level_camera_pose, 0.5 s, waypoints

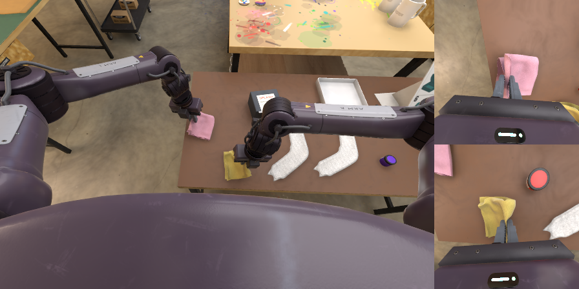R 101 608 235, -10 99 10, 99 10 4, 3. L -100 608 424, 14 99 7, 97 -12 -22, 10. Base. Camera 658, 0 89 45, 100 0 0
R525652309490599510599510504003 L475652356514599507597488478010 B500500500

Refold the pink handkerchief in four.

L474655356513599507597489478005
